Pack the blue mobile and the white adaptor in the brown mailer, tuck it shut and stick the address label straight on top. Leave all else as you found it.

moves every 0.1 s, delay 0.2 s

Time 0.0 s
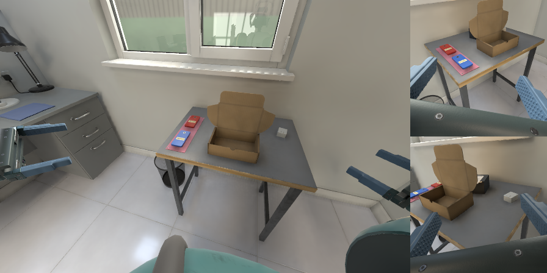C538 R608571315462509592592488538110e592600208 L413559321578518559554526420110e387593230

hold
B502500496
B507501484
B515502469
B522503454
B528503442
B532503432
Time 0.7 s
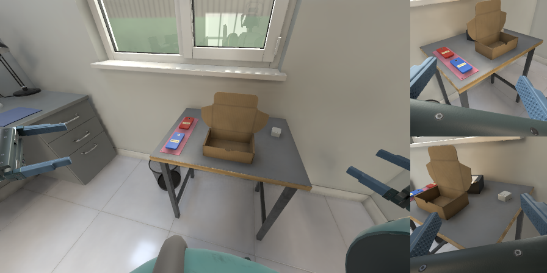C538 R608571315462509592592488538110e592600208 L413559321578518559554526420110e387593230

B534503427
B534503426
B533503429
B530503436
B526502446
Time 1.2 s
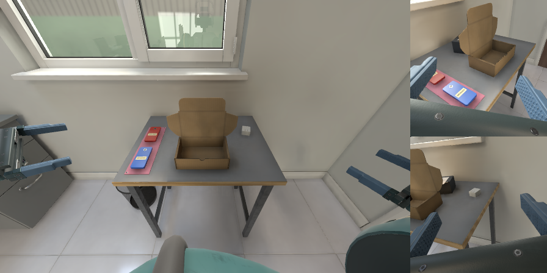C538 R608571315462509592592488538110e592600208 L413559321578518559554526420110e387593230

B520502458
B513502473
B505501488
hold
hold
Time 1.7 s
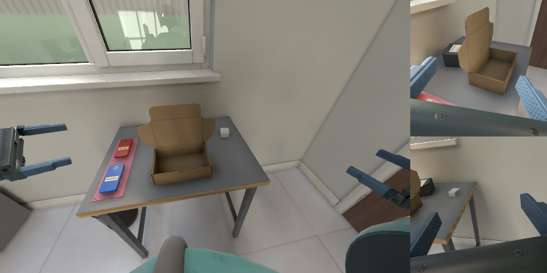C538 R608571315462509592592488538110e592600208 L413559321578518559554526420110e387593230

hold
hold
hold
R500500500509498479500
R500500500517496458500
R500500500521495449500
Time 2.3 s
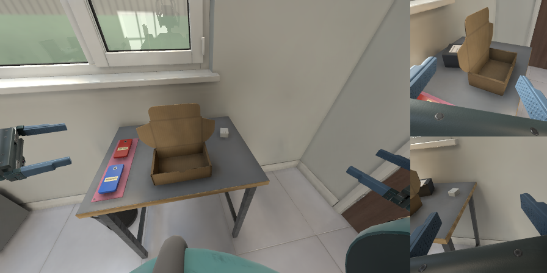C538 R608571315462509592591485539110e591601209 L413559321578518559554526420110e387593230

R500500500521495448500
R500500500521495448500
R500500500521495448500
R500500500521494448500
R500500500521494448500
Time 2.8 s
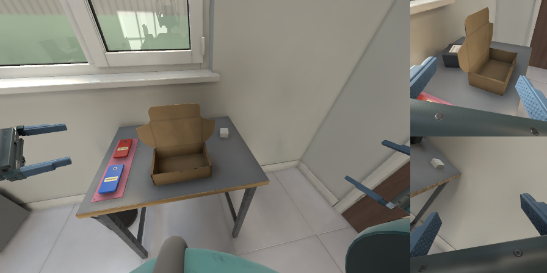C538 R608571315463509592535409523110e587607216 L413559321578518559554526420110e387593230

R500500500521495448500
R500501500521495448500
R500500500521495448500
R500500500521495448500
R500500500521495448500
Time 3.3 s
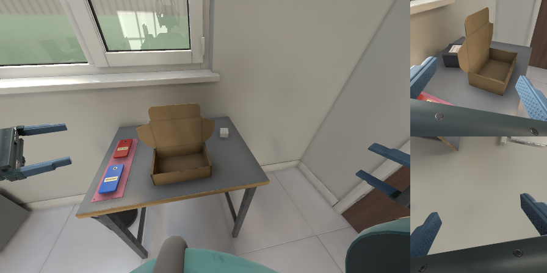C538 R608571315462509592444418485110e584610222 L413559321578518559554526420110e387593230

R500500500521494448500
R500500500521494449500
R500500500521495448500
R500500500521495448500
R501499503519496452500
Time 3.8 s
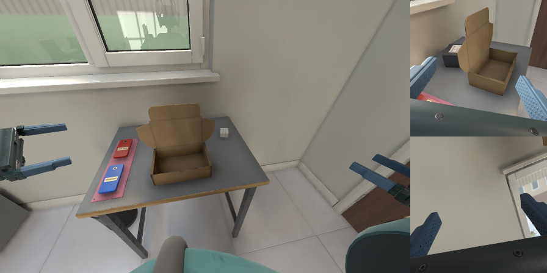C538 R608571315462509592407496462110e583612226 L413559321578518559554526420110e387593230

R503491515509503474500
R504483529499510497500
R500479541495514507500
R494479549495516507496e515497532
R488481552498516504500e509499538
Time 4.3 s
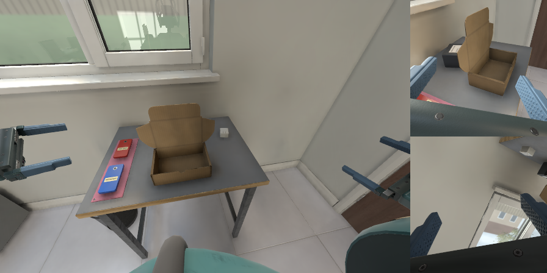C538 R609566324471511595422554470110e587612234 L413559321578518559554526420110e387593230

R484484552501514501495e502500540
R481487551503513499500e494500541
R478489551504512496500e486501543
R476492551505511494500e478501542
R475494551507509492500e471501539
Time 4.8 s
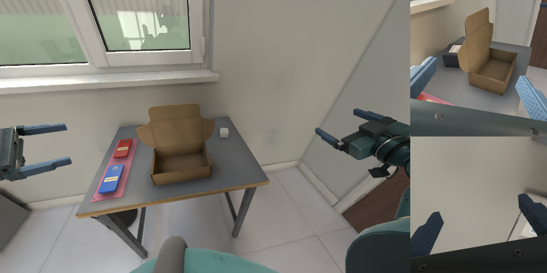C538 R601558351496511599415552491104e587612255 L413559321578518559554526420110e387593230

R475495550508508491500
R475496551509507490497
R475497552510506488500
R474498552511506487496
R475498550512505486500
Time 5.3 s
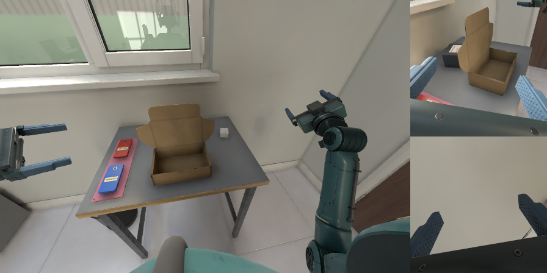C538 R589554377512496599426566512101e572611273 L413559321578518559554526420110e387593230

R476498548512503485500
R479499545512501484500
R480499542512500484497
R482499539512498484500
R483499536511497484500
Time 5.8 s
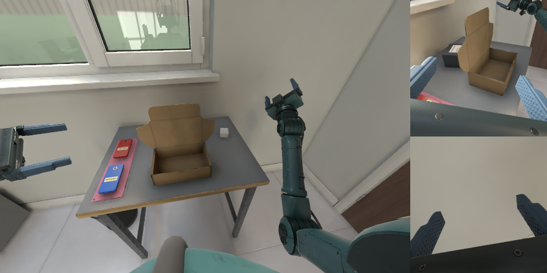C538 R578552400515474595445578530100e563607284 L413559321578518559554526420110e387593230

R486499532510496484500
R486498530509494484497
R488498525508493484500
R488498521507492484500
R488498517506491483500
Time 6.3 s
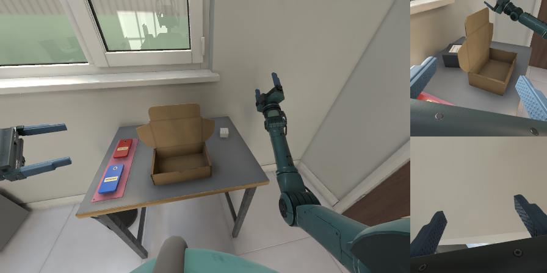C538 R569551419498453588467584544094e567596297 L413559321578518559554526420110e387593230

R489499514505490483500
R489500509503489484500
R489500506502490485497
R494500503501494490500
hold
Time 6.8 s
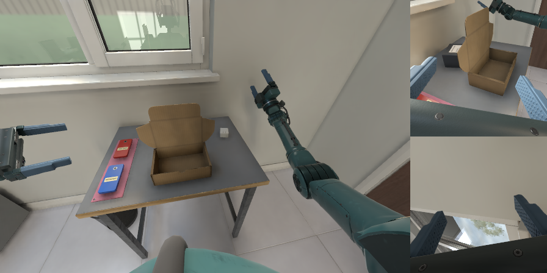C538 R563550427466450580486586549094e577578309 L413559321578518559554526420110e387593230

hold
hold
hold
hold
R498504498498496493500 L499501501495496500500
R497508497496493486500 L499502501491491501500
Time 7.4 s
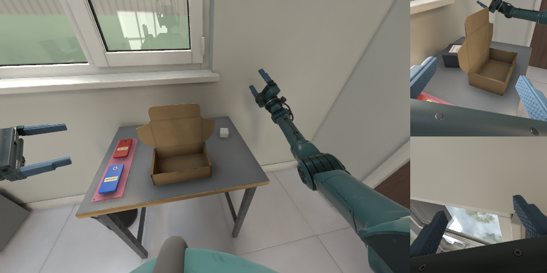C538 R562550427461451578490587549091e578576309 L413559321578518559554526420110e387593230

R498509495496492482500 L499502501489489502500
R497510495495492482497 L498502501489489501500
R497511494494493482500 L498502501488489501500
R497511493494493482500 L498502501488489501497
R497512492494494482500 L498502500489489501500
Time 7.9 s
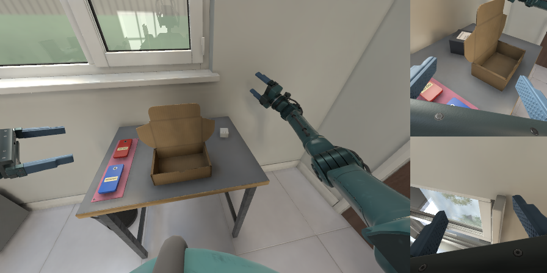C538 R561555425440473575510591541088e587570309 L413560321566532568568513428110e383588225

R497512492494494482500 L498503500489489501500
R496513491494495482500 L499503500488490502500
R495512491493496481500 L499503501488490502500
R495514491493497481497 L498503501489489501500
R494513490493497482500 L498503500489489501497
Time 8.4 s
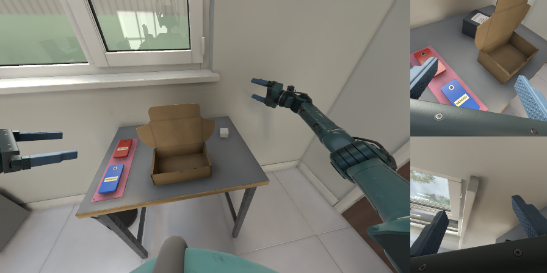C538 R560562421429504570536587532088e595563307 L412561322552548570580500440107e377579223

R493516489493497482500 L499504500488490502500
R493516489493498482500 L500505500488490502500
R492517489492499481500 L500506500488489502500
R489518488492500481497 L500507500489489502497
R487519488493500481500 L499508501489490502500
